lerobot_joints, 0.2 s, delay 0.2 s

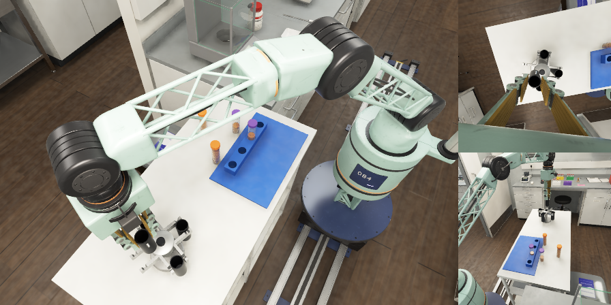R joints 29 47 47 0 87 80, 879 -480 255, -2 1 -100, -95 33 2, 36. Torso joints 6. Base. Camera 992 -169 982, -48 -28 -83, -51 86 0
{"j1.pos": 29.4, "j2.pos": 47.4, "j3.pos": 46.5, "j4.pos": -0.2, "j5.pos": 87.0, "j6.pos": 79.6, "grip.pos": 20, "t1.pos": 5.8, "forward.pos": 0.0, "left.pos": 0.0, "turn_left.pos": 0.0}

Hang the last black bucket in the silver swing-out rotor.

{"j1.pos": 29.3, "j2.pos": 52.7, "j3.pos": 37.3, "j4.pos": 0.0, "j5.pos": 90.1, "j6.pos": 77.9, "grip.pos": 15, "t1.pos": 5.8, "forward.pos": -0.2, "left.pos": 0.0, "turn_left.pos": 0.0}
